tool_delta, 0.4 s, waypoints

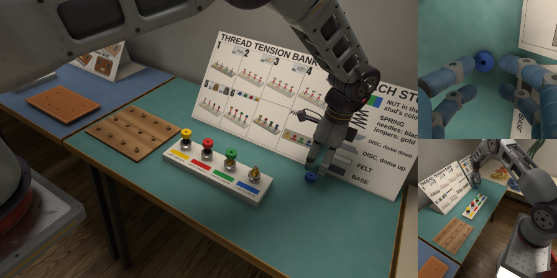R 321 515 568, -1 100 0, 53 1 85, 24, tips 19 -20 147, 18 20 146, -18 20 147, -18 -20 147. Base. Camera 575, 4 62 79, 100 -6 0

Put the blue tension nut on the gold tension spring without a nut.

R503495544500500500501i500500500m500500500r500500500
